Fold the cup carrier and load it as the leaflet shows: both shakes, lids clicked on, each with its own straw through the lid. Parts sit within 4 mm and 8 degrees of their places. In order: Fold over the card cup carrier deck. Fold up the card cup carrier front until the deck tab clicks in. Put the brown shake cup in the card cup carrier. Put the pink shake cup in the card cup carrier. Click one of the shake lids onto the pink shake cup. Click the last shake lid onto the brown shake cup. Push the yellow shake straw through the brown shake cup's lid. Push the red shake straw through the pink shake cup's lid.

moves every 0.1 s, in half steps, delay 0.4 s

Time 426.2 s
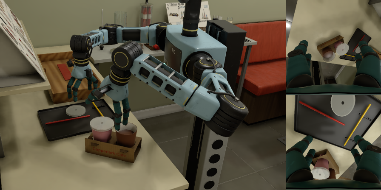C527 R444654543500600500563500578094t519445631i519555631m481555631r481444631e466610616 L480624457472594520424466555112t519565631i519434632m481434631r481566631e562601423

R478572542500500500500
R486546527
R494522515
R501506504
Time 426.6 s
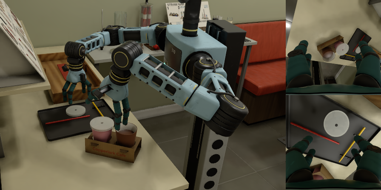C527 R435668558500600500562500579094t519445631i519555631m481555631r481444631e470615627 L480624457472594520424466555112t519565631i519434632m481434631r481566631e562601423

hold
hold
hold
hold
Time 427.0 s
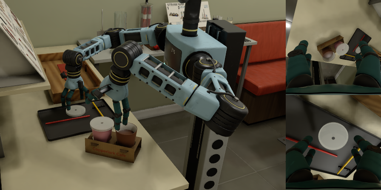C527 R431678563501600500562500579094t519445631i519555631m481555631r481444631e471618629 L480624457472594520424466555112t519565631i519434632m481434631r481566631e562601423

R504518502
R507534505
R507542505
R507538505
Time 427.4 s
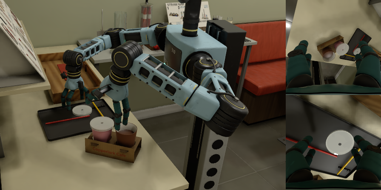C527 R432678564500600500562500579094t519445631i519555631m481555631r481444631e471618629 L480624457472594520424466555112t519565631i519434632m481434631r481566631e562601423

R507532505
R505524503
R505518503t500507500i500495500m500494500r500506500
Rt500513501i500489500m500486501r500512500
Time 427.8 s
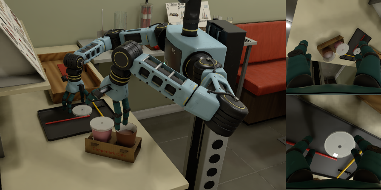C527 R432683564500600500562500579094t519445631i519555631m481555631r481444631e472620629 L480624457472594520424466555112t519565631i519434632m481434631r481566631e562601423

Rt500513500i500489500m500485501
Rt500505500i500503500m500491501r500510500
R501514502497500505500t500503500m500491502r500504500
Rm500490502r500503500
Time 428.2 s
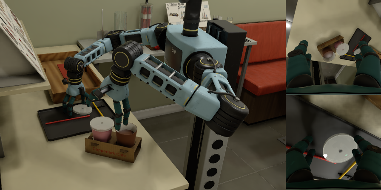C527 R433686564501600501562499579093t519445631i519555631m481556630r481445631e472621629 L480624457472594520424466555112t519565631i519434632m481434631r481566631e562601423

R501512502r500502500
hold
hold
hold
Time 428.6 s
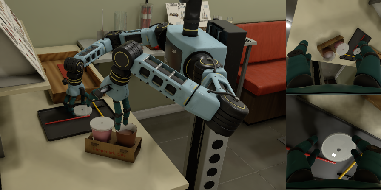C527 R433686564502600502561497579078t519457631i519551631m481553629r481457631e472621628 L480624457472594520424466555112t519565631i519434632m481434631r481566631e562601423

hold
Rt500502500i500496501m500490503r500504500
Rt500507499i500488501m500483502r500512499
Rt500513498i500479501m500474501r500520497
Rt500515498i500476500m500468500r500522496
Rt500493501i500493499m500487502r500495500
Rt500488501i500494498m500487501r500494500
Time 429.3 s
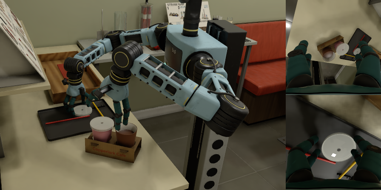C527 R433686564502600502561497579079t519459631i519554631m481553629r481459631e472621628 L480624457472594520424466555112t519565631i519434632m481434631r481566631e562601423

Ri500494498m500486501r500494500
Rm500485502r500496500
Ri500495499m500485502r500499500
R500510500m500483502r500501500
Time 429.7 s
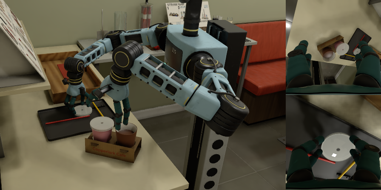C527 R433686565502600502561497579056t519472630i519545632m481550630r481464631e472621628 L480624457472594520424466555112t519565631i519434632m481434631r481566631e562601423

R508498501i500497500m500482502
R518482500m500481502
R531456500i500502501m500482501
R543430501i500503501m500492500
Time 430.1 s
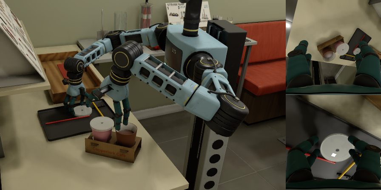C527 R433686565502600502561497579065t519459631i519540630m481548630r481457631e472621628 L480624457472594520424466555112t519565631i519434632m481434631r481566631e562601423

R555406504m500506500
R564396499m500510499
R571396482m500510499
R577404462500502497500
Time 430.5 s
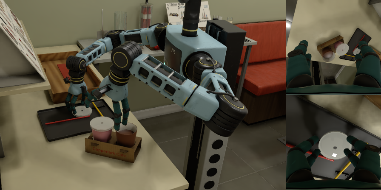C527 R436683564501600501561499579063t519459631i519538630m481532632r481458631e472620631 L480624457472594520424466555112t519565631i519434632m481434631r481566631e562601423

R580424436500504497500m500503500
R580444415502506499500
R577464399502506499500
R574480392500506497500
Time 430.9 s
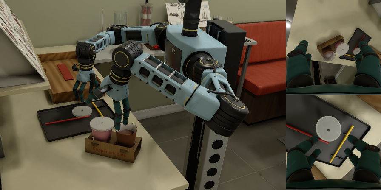C527 R446666563499600500562501579066t519459631i519541631m481538631r481459631e473615635 L480624457472594520424466555112t519565631i519434632m481434631r481566631e562601423

R571488389499506498500
R571490386
R571488386499504498500e497480380
R571488386499506498500e505466381
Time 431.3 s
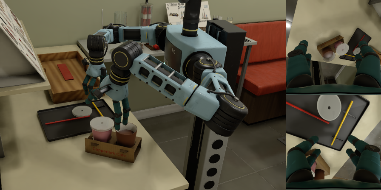C527 R460655549499600500564500577066t519459631i519541631m481541631r481459631e468612624 L480624457472594520424466555112t519565631i519434632m481434631r481566631e562601423

R570488387498506501500e515464383
R570490387498506501500e526478384
R568492388497506500500
R566494392497506500500
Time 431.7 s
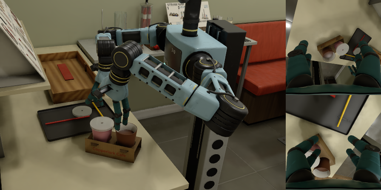C527 R473653528500600501566499575066t519459631i519541631m481541631r481459631e466611603 L480624457472594520424466555112t519565631i519434632m481434631r481566631e562601423

R558500407496506501500
R549508425
R531522453
R515532477
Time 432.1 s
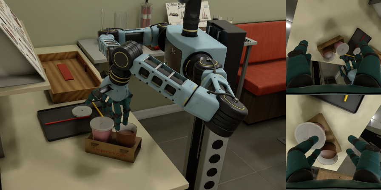C527 R485651507500600502569499572066t519459631i519541631m481541631r481459631e470606581 L480624457472594520424466555112t519565631i519434632m481434631r481566631e562601423

R503526495
hold
hold
hold
